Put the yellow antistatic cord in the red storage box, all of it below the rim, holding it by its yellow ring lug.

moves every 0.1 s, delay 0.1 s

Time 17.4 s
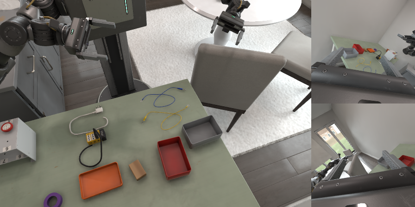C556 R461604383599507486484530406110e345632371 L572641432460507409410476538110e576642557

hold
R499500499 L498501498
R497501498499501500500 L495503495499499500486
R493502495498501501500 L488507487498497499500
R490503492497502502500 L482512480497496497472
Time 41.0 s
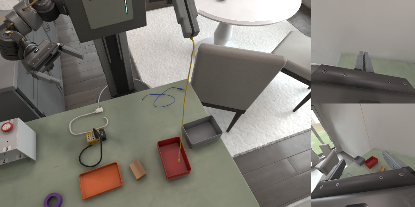C556 R432613361592514464464500407110e314633391 L513555325522547415403500475003e504551440

hold
hold
hold
hold
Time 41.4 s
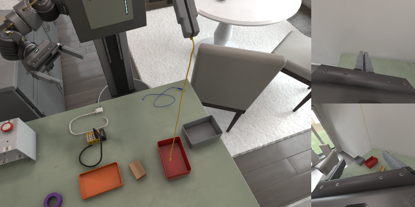C556 R432613361592514464464500407110e314633391 L513555325522547415403500475003e504551440

hold
hold
hold
hold
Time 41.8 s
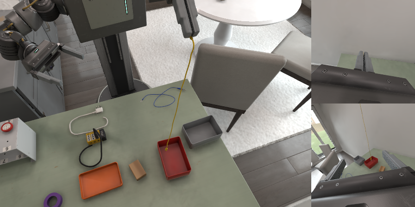C556 R432613361592514464464500407110e314633391 L513555325522547415403500475003e504551440

hold
hold
hold
hold
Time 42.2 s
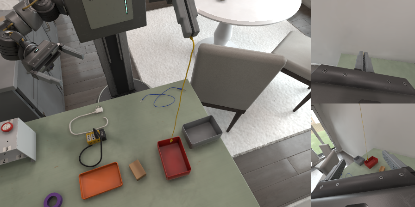C556 R432613361592514464464500407110e314633391 L513555325522547415403500475003e504551440

hold
hold
hold
hold
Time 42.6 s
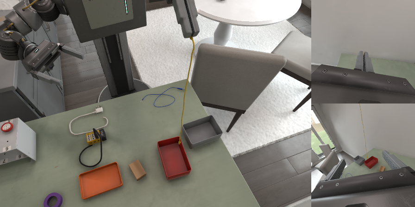C556 R432613361592514464464500407110e314633391 L513555325522547415403500475003e504551440

hold
hold
hold
hold
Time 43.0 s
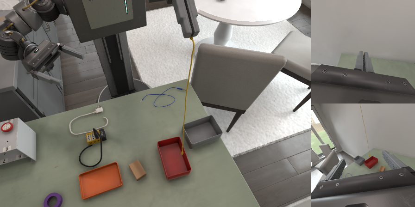C556 R432613361592514464464500407110e314633391 L513555325522547415403500475003e504551440

hold
hold
hold
hold
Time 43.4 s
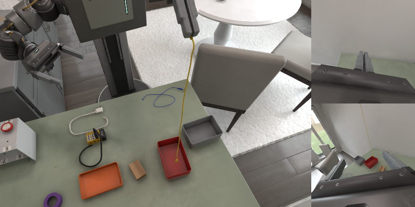C556 R432613361592514464464500407110e314633391 L513555325522547415403500475003e504551440

hold
hold
hold
hold
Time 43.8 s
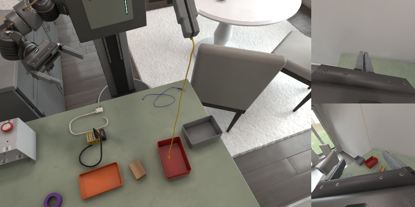C556 R432613361592514464464500407110e314633391 L513555325522547415403500475003e504551440

hold
hold
hold
hold
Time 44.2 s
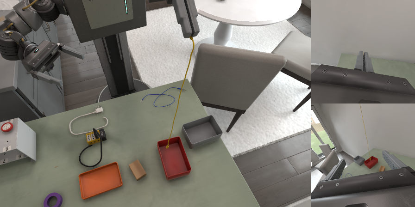C556 R432613361592514464464500407110e314633391 L513555325522547415403500475003e504551440

hold
hold
hold
hold
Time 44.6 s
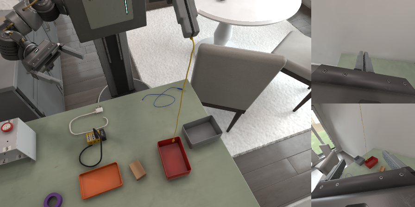C556 R432613361592514464464500407110e314633391 L513555325522547415403500475003e504551440

hold
hold
hold
hold
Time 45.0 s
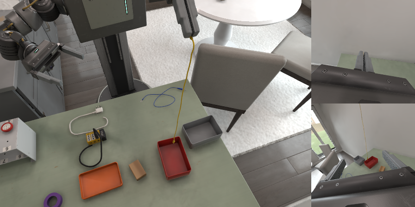C556 R432613361592514464464500407110e314633391 L513555325522547415403500475003e504551440

hold
hold
hold
hold
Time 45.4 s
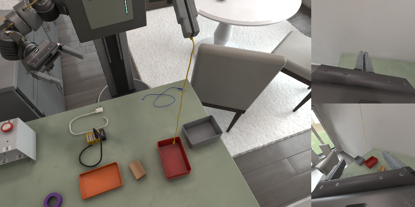C556 R432613361592514464464500407110e314633391 L513555325522547415403500475003e504551440

hold
hold
hold
hold
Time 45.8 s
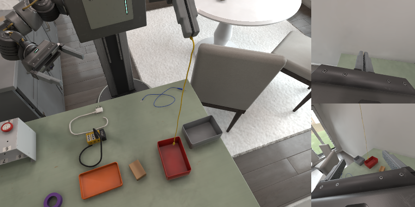C556 R432613361592514464464500407110e314633391 L513555325522547415403500475003e504551440

hold
hold
hold
hold
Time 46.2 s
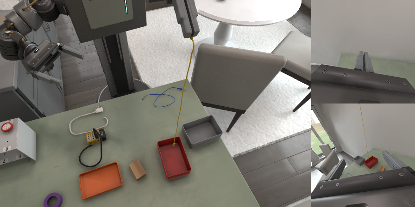C556 R432613361592514464464500407110e314633391 L513555325522547415403500475003e504551440

hold
hold
hold
hold
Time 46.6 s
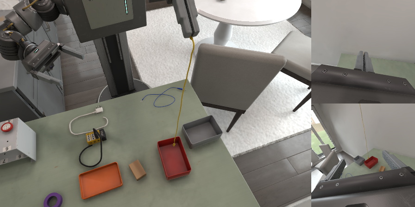C556 R432613361592514464464500407110e314633391 L513555325522547415403500475003e504551440

hold
hold
hold
L503503502
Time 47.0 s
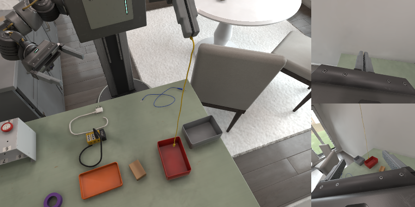C556 R432613361592514464464500407110e314633391 L513555325522547415403500475003e504551440

L506507504
L511513506500501500500
L515519508
L517525510
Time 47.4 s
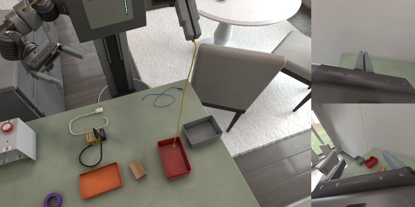C556 R432613361592514465464500407110e314633391 L515558326522547415403500475003e509549442

L516530510500501500500
L513533507501501500500e531502510
L510534504502502501500e523504505
L505535500e517507500
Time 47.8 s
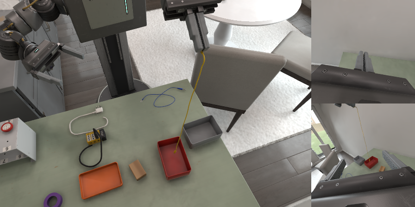C556 R432613361592514465464500407110e313633391 L521569329521547414403500476003e524549447

L500535498503501501500e512510495
L494534496503501500500
L491532496503501500500
L489532499503501501500
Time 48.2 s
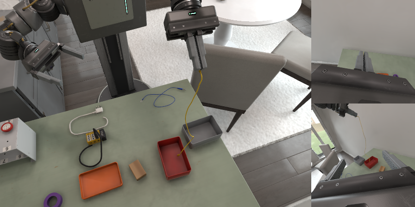C556 R432613361592514464464500407110e314633391 L522583329519550416403500478003e529552445

L489531503503501501500
L492531510503501501500
L495529518503501501500
L499527527503501501500
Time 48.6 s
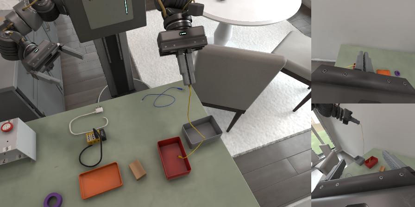C556 R432613361592514464464500407110e314633391 L518594329518553417402500479003e531556443

L501526534503501501500
L504524538503501500500e523496520
L506522540503501500500e522495522
L508519538e521496521
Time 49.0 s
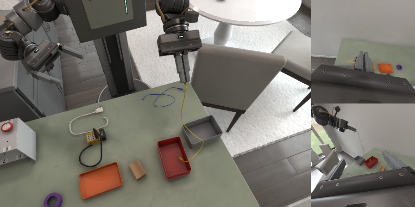C556 R432613361592514465464500407110e314633391 L517606342516557419402500480003e539555449

L507516534502501501500e520498518
L506511526
L504507518502500500500
L502504509
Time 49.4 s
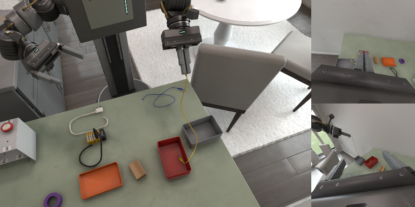C556 R432613361592514465464500407110e314633391 L520613355515559420402500482003e547554456

hold
L500500500
hold
hold
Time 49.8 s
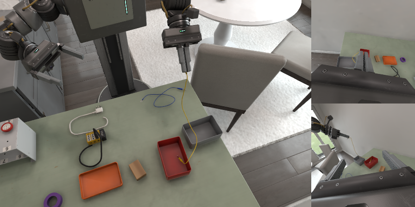C556 R432613361592514464464500407110e314633391 L521614357515560421402501481003e548554457

hold
hold
hold
hold
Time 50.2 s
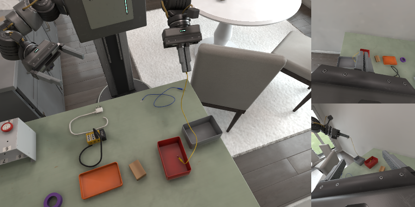C556 R432613361592514464464500407110e314633391 L521614358515559421402501481003e548554457

L498493498500500501500
L494485497
L488472494
L483462491
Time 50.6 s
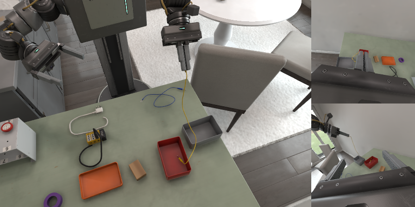C556 R432613361592514464464500407110e314633391 L519610357515560421402500481003e547553457

L480452488
L479447485499499500500e467480500
L481446483e464482499
L483447482e464485497
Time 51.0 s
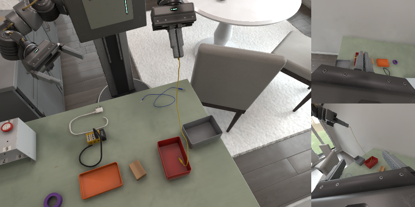C556 R432613361592514464464500407110e314633391 L512591351515559421402500481003e537547457

L488454482
L494460482
L502472482
L507482482
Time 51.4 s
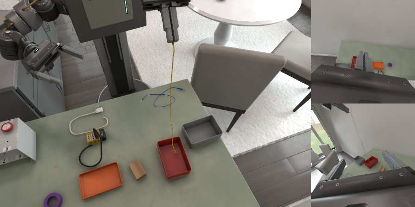C556 R432613361592514464464500407110e314633391 L507575345515560421402500480003e524542455

L512495483
L513505485
L514516488
L512525491499500500500
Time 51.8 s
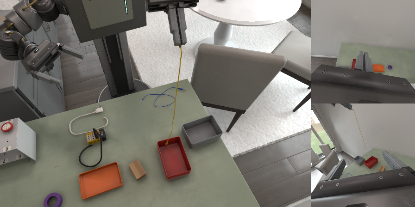C556 R432613361592514464464500407110e313633391 L511572338515559421402500480003e520544450

L509536496
L505544500
L501550503
L496552504500501500500e517514495
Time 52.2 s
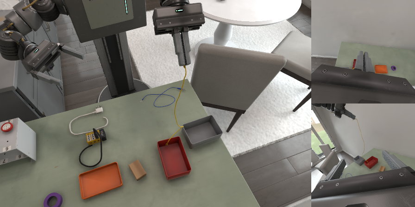C556 R432613361592514464464500407110e313633391 L514587336516559420402500480003e527549448

L494551506e513513494
L493547507e510512493
L495535506
L496524505
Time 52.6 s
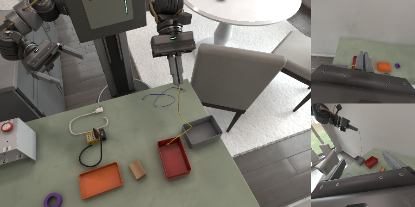C556 R432613361592514465464500407110e314633391 L512607338515558420402500481003e533555445

L498512503
hold
hold
hold
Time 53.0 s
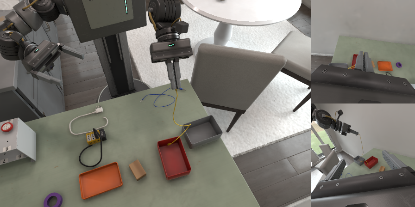C556 R432613361592514464464500407110e314633391 L511611339515559420402500481003e535557444

hold
hold
hold
hold
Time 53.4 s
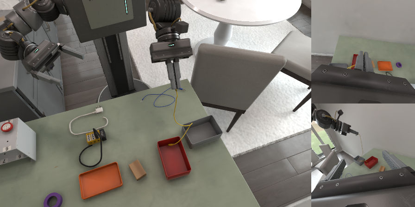C556 R432613361592514464464500407110e314633391 L511611339515559420402500481003e535557444

hold
hold
hold
hold
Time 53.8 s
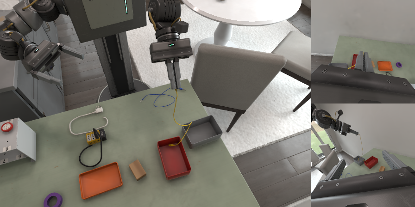C556 R432613361592514464464500407110e314633391 L511611339515559420402500481003e535557444

hold
L499494501
L498486501500499500500
L497475502
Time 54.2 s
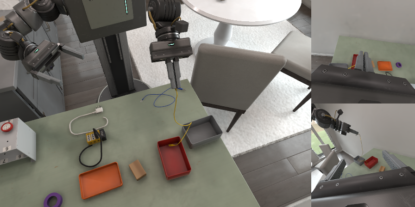C556 R432613361592514464464500407110e314633391 L511611339515559420402500481003e535556444

L496467502500498499500
L495460502500498499500
L494458500500497500500
L493461497
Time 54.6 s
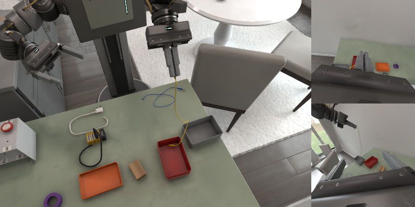C556 R432613361592514464464500407110e314633391 L510599340517559421402500479003e530551447

L494467494500497500500
L494477489
L494486485500497500500
L494497481
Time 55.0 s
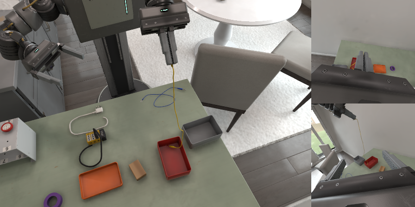C556 R432613361592514464464500407110e314633391 L507585337520559422403500476003e521548447

L495506478499498500500
L497514475499498500500
L500519474500498500500
L503522473
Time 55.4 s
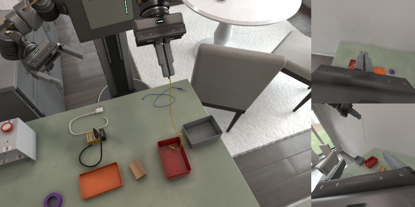C556 R432613361592514464464500407110e314633391 L505588328522559422404500473003e513552440

L505523473499499499500
L508523474
L510521476
L512518479
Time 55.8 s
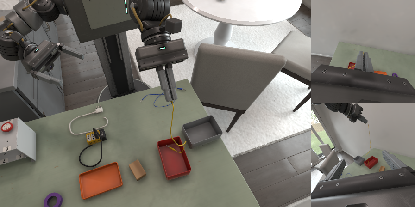C556 R432613361592514464464500407110e314633391 L507597317523559422404501471003e508562431

L512514482500500500500
L510510487
L507507492
L504503497
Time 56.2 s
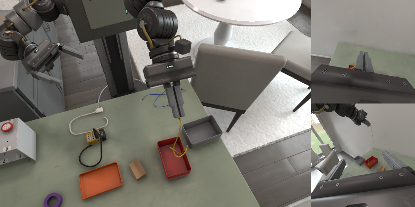C556 R432613361592514464464500407110e314633391 L511602310523559423404500471003e505571425

hold
hold
hold
hold
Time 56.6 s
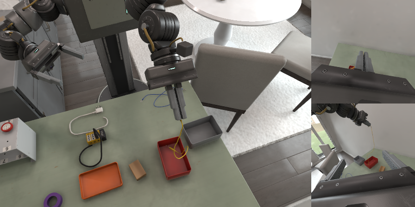C556 R432613361592514464464500407110e314633391 L512603310523559422404500471003e504572425

L500500500
hold
hold
hold
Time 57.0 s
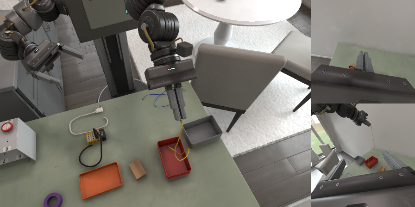C556 R432613361592514464464500407110e314633391 L512603310523559422404500471003e504572424

hold
hold
hold
hold
